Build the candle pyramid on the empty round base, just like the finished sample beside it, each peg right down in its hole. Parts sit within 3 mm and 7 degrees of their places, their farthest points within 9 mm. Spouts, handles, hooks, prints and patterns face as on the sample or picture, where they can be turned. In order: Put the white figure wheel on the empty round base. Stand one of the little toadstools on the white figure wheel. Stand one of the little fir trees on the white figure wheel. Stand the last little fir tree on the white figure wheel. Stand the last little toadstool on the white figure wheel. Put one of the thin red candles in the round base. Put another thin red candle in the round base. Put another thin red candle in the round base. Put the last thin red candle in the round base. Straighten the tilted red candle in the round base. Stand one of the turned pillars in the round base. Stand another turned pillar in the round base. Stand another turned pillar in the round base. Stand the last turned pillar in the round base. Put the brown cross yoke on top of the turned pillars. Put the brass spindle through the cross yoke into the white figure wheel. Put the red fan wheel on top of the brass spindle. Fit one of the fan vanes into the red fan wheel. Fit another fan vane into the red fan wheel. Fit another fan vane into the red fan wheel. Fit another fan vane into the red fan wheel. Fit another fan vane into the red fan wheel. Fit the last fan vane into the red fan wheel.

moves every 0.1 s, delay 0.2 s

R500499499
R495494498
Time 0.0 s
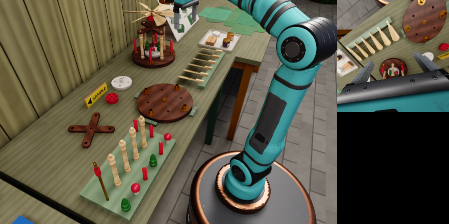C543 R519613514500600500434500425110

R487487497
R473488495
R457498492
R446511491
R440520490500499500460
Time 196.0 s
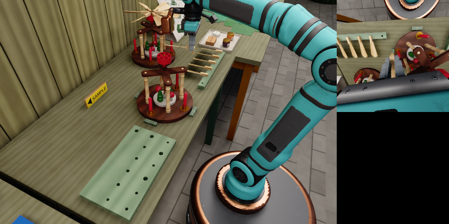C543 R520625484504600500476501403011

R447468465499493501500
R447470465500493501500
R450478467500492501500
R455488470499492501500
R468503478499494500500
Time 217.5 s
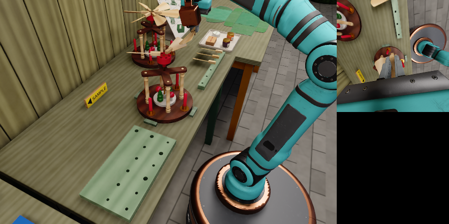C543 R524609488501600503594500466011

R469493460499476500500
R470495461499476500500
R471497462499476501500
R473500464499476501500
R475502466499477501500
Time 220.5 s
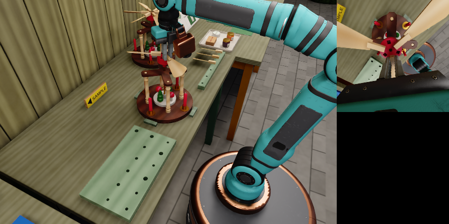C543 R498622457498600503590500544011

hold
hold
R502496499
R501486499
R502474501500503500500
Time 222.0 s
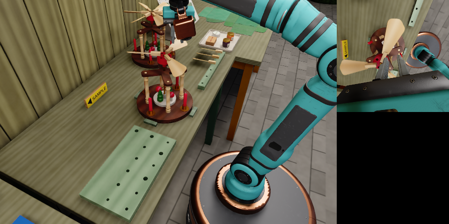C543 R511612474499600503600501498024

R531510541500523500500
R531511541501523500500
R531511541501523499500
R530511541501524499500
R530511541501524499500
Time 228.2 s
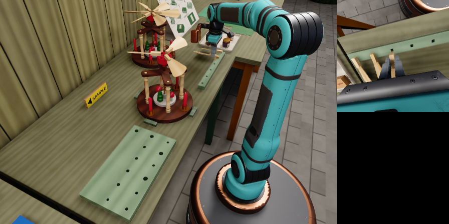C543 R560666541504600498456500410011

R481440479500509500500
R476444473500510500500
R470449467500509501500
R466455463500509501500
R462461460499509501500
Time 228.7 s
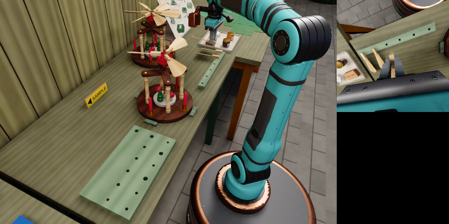C543 R553641534503600499444501417011

R461466457499509500500
R460469456499508500500
R459469456500508500500
R459470456500508501500
R459469456500508501500
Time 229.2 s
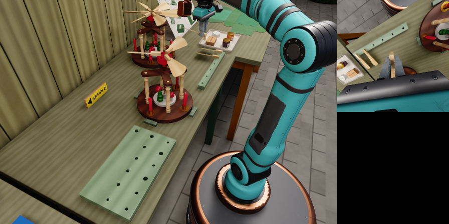C543 R537626516503600498434500425011

R459469456500508501500
R459470456500508501500
R458470456500509501500
R458470456499509501500
R458471455499509500500
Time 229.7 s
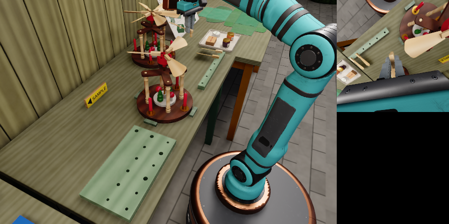C543 R519613498502600498425501434011

R458474455499509500500
R458482456500509501500
R461492458500510501500
R467510465500511501500
R474526473499511501500
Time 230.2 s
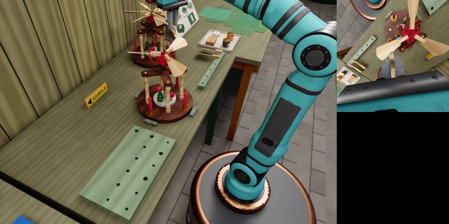C543 R500602479502600498417501444011

R484536484499509501500
R492534492
R498523497500503500500
hold
hold
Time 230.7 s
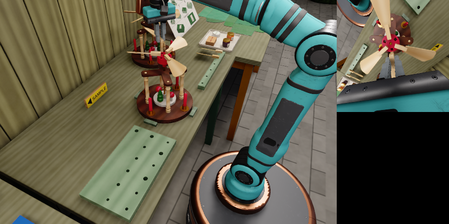C543 R491613470501600497410500456011

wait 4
R502499500
hold
R502499500
hold
hold
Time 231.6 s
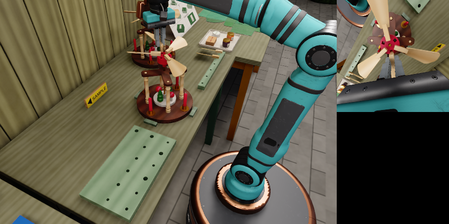C543 R492615470501600497410500456011

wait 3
R502503499
R502507499
R502512499
R501514499
R501517499
R501518499
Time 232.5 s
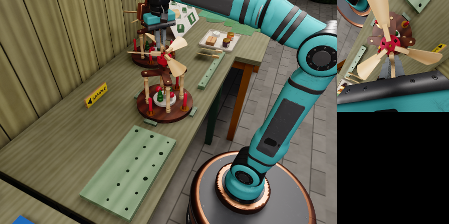C543 R492618470501600497410500456011

R501514500
R501509500
hold
hold
R501502499
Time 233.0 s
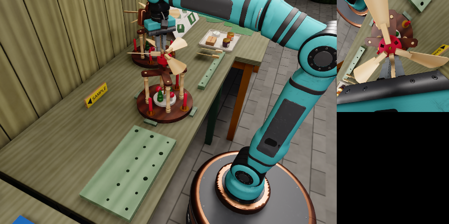C543 R492622470501600497410500456011

R501499499500500500510
R501499499500500500508
hold
hold
R501496499
R501485499
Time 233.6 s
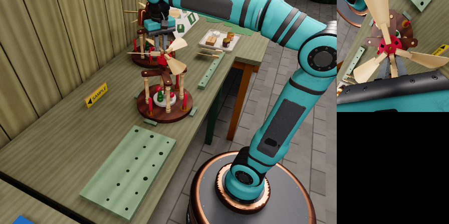C543 R492622470501600497410500456019

R501471500500499500500
R505459504500496500500
R510454510500493500500
R520462521500491500500
R528474531500490500500
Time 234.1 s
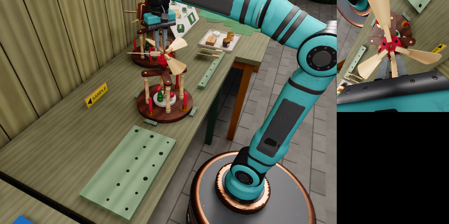C543 R493612471501600497411500454019

R536493540500490500500
R540507544500491500505
R542518546500492500500
R542523546501492500500
R541526546501492499500
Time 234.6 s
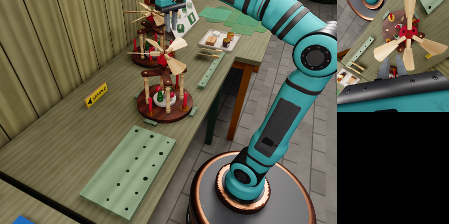C543 R506606486501600497419499442024

R541527546501492499500
R541527546500493499500
R541527546500493500500
R541527545501492500500
R541527545501492500500
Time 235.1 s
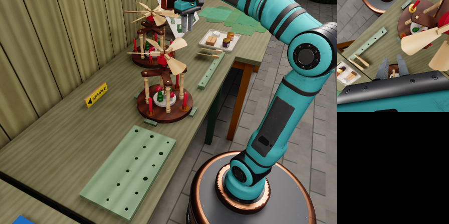C543 R523617506502600497426499433024

R541527545501492499500
R541527545500493499500
R541527545500493499500
R541527545501493499500
R540528545501492499500
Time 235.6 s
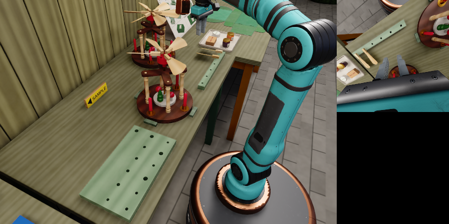C543 R541629526502600497434499425024

R539530544501492500500
R537534542501492500500
R535539539501492500500
R530545534501491499500
R525551528500491499500
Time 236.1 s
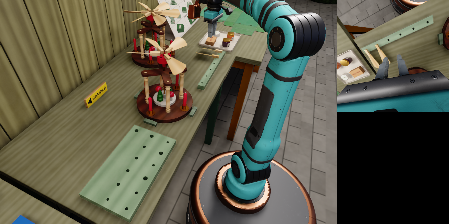C543 R558643545502600498443499418024

R519556520500491499500
R513557514500492499500
R508551507501494500500
R504540503501496500500
R502523500
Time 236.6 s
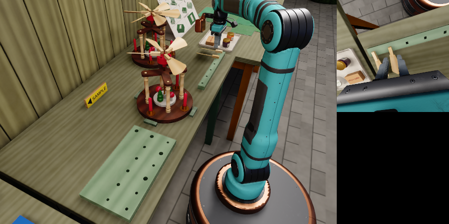C543 R567666556503600498454499411024

R500510499
hold
hold
hold
hold
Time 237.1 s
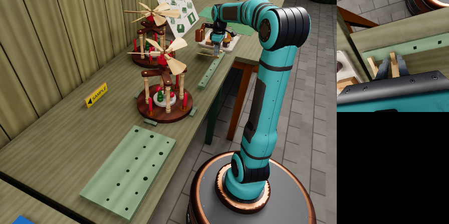C543 R568675556503600498456500410024

hold
hold
R499498498
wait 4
R500506499
R500512499
R500513499
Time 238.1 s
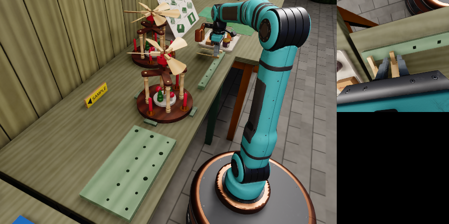C543 R568675556503600498456500410024

R501508499
hold
hold
hold
R500499499500499500476
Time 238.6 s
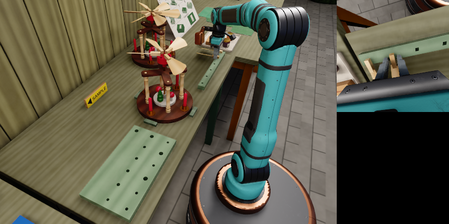C543 R568679556503600498456500410024

hold
hold
hold
R500492499
R500481499
R500471499
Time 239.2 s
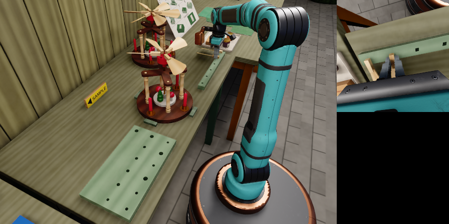C543 R568679556503600498457500410011

R500469499
R500476499
R500486498
R500494498
hold
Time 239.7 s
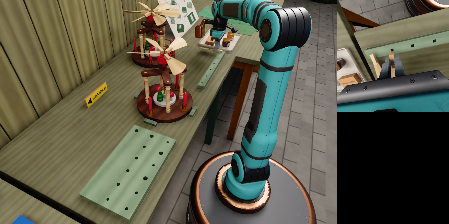C543 R568669556503600498457500410011

R500498499
hold
R500489499500498500500
R500472498500494500500
R498453495500490500500
R494440491501487500500
R489437484501484500500
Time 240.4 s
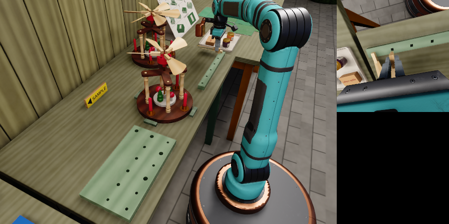C543 R568663556503600498461500408011

R483438477500483500500
R478444469500482500500
R472451463500483500500
R468459457500483500500
R464466452499484501500
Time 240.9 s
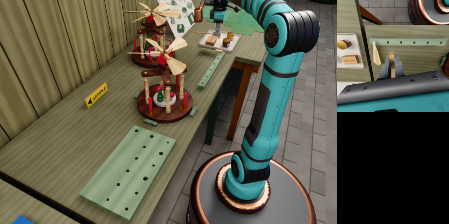C543 R561638548504600500484501401011

R463472449499484501500
R462475448499485501500
R461476447500485500500
R461477447500486500500
R461477447500486501500
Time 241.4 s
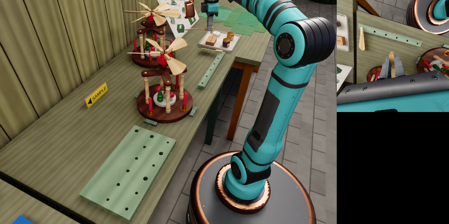C543 R546624527504600501509500400011

R461477448499485501500
R461477448499485501500
R461477448499485501500
R461477447500486501500
R461477447500485501500
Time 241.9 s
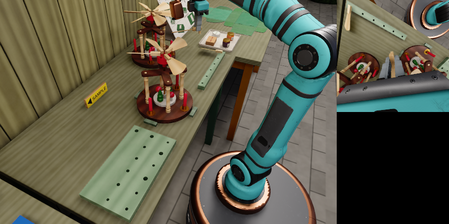C543 R528615505504600501531500405011

R460477448499485500500
R461477448499485500500
R461478448499485500500
R461479447499485501500
R460485447499484501500
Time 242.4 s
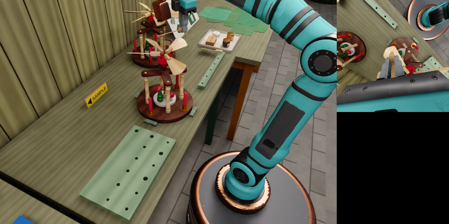C543 R510604481503600502553500415011

R460493448499482501500
R464507453499481501500
R471524461499480501500
R481535473499483501500
R489539485499487500500
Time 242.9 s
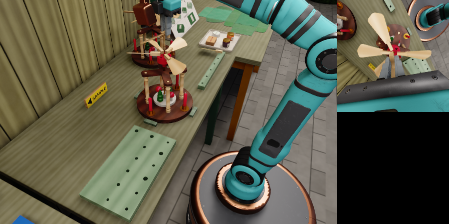C543 R495602461502600503572500430011

R496531494499492500500
R499518498
hold
hold
hold
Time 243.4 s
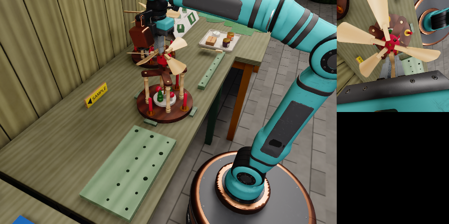C543 R491615456502600502582500442011

hold
hold
R501499500
hold
R502500500
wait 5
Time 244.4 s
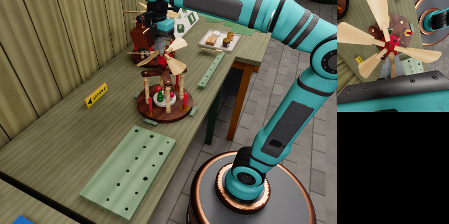C543 R491615456502600502582500442011

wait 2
R500503500
R500507501
R500511501
R500514500
R500516499
R501518499
R501515500
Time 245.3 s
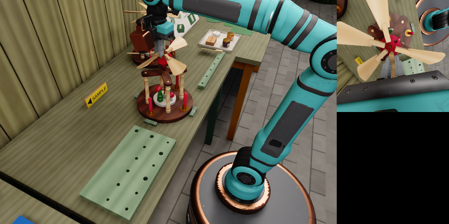C543 R490620456502600502582500442011

hold
hold
R500502500
R500500500500500500510
R501499500501500500508
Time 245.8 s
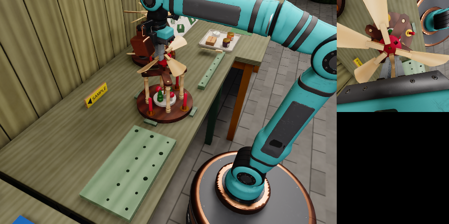C543 R490622456502600502582500442011

hold
hold
R501496499500500501500
R501485499
R502471500500502500500
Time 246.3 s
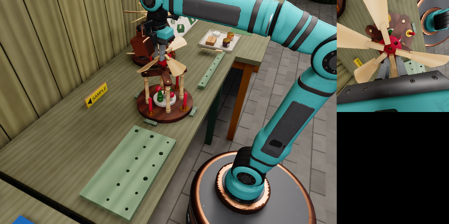C543 R490622457502600503582500442019

R505458505500507500500
R509454511500512500500
R518461523500516500500
R526473533500518500500
R533491543500518500500
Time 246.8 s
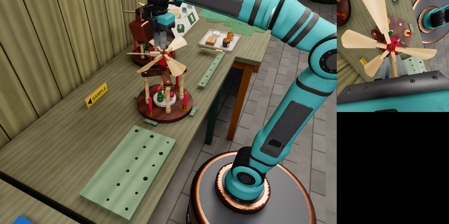C543 R494606461502600502572500431019

R537504548500518500505
R538515550501516500500
R539520551501515499500
R538523550501514499500
R538524550501514499500
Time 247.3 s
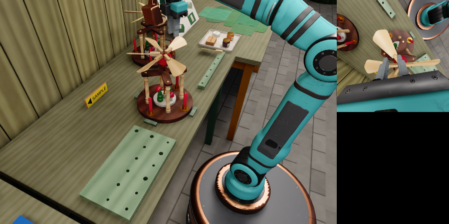C543 R508608480502600501555500416024

R538525549501514499500
R538524550501514500500
R538525550501514500500
R537525550501514500500
R537525549501513499500
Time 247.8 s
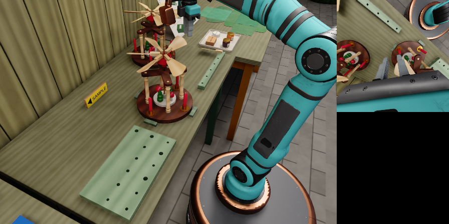C543 R524619502502600501536500407024

R538524549501513499500
R538524550500514499500
R538525550500514499500
R537525550501514499500
R537525549501513499500
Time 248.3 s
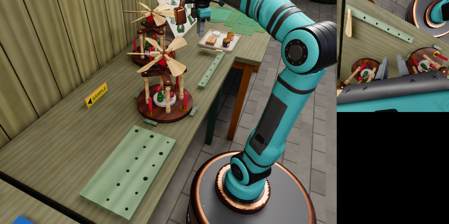C543 R540629523503600500516499401024

R537524549501514499500
R537524549501514500500
R537525550501514500500
R537525549501513500500
R536527548500514499500
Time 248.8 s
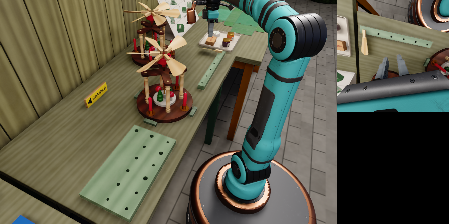C543 R556640545503600500495500400024

R535531546500515499500
R532537543500515499500
R528543538501516499500
R523549530501516499500
R517553522501515500500
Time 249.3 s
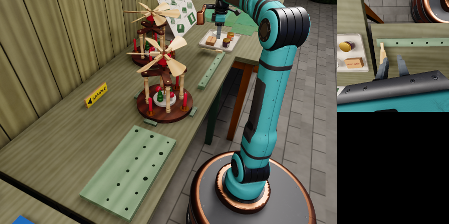C543 R570655565503600498473499404024

R510549513501512500500
R505539506501508500500
R502523501
hold
R500502498
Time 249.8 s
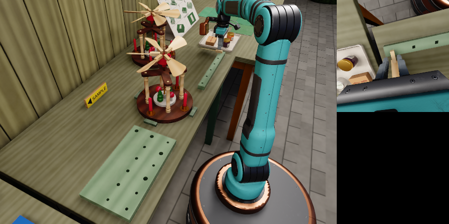C543 R575674571503600498457500410024

hold
hold
R500498499
hold
hold
R499497499
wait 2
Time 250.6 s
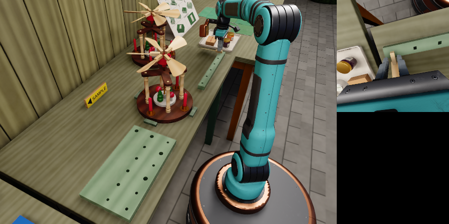C543 R575675571503600499457500410024

hold
R501506498
R501512498
R500513498
R500508499
